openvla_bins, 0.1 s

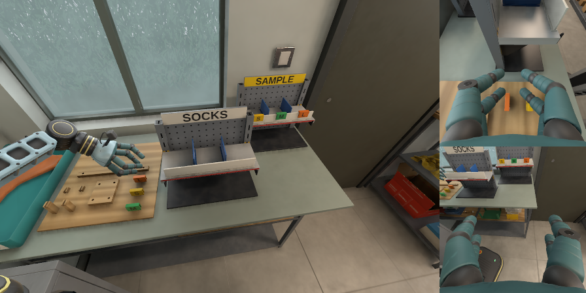R 419 268 217, -24 -25 94, 97 -14 21, 112, tips 19 -66 131, 19 66 131, -19 66 131, -19 -66 131. L -289 60 626, 74 41 54, 14 69 -71, 25, tips 18 21 131, 19 -21 131, -19 -20 131, -19 20 131. Base. Head 11 44. Camera 611, 0 -72 -69

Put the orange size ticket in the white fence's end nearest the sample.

128 128 128 128 128 128 255 128 128 128 128 128 128 128 128 128 128 128 128 127 132 135 128 128 128 58 128 128 128 128 128 128 128 128 128 128 128 128 128 128 128 128 128
